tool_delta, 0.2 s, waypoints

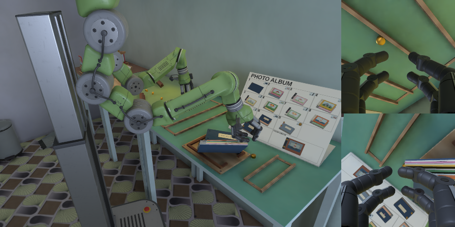R 276 485 721, 44 90 5, -88 41 25, 8, tips 18 -16 143, 18 8 138, -18 12 142, -18 -13 142. L 83 526 1265, 21 98 8, 25 -13 96, 30, tips 18 23 147, 18 -23 146, -18 -23 146, -18 23 146. Base. Camera 611, -2 46 89, 100 5 0

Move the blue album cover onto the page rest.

R498504507503499502510t500493503i500514507m500511504r500490504 L500501500500500500499t500500500i500500500m500500500r500500500
